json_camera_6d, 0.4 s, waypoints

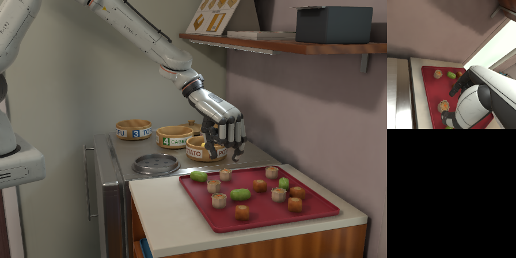R 89 71 1127, 4 97 24, 88 8 -47, 26, tips 21 33 176, 22 100 178, 9 61 105, -14 58 94, -30 56 85. Base. Camera 440, 0 -97 -26
{"arm": {"position": [0.089, 0.071, 1.127], "rotation": [0.474, -0.232, 0.849, 0.879, 0.077, -0.470], "gripper": 0.026, "thumb": [0.021, 0.033, 0.176], "index": [0.022, 0.100, 0.178], "middle": [0.009, 0.061, 0.105], "ring": [-0.014, 0.058, 0.094], "little": [-0.030, 0.056, 0.085]}, "base": [0.000, 0.000, 0.000]}

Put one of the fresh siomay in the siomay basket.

{"arm": {"position": [0.091, 0.082, 1.123], "rotation": [0.475, -0.231, 0.849, 0.879, 0.067, -0.473], "gripper": 0.027, "thumb": [0.021, 0.034, 0.176], "index": [0.022, 0.100, 0.178], "middle": [0.009, 0.062, 0.105], "ring": [-0.014, 0.058, 0.093], "little": [-0.029, 0.056, 0.085]}, "base": [0.000, 0.000, 0.000]}
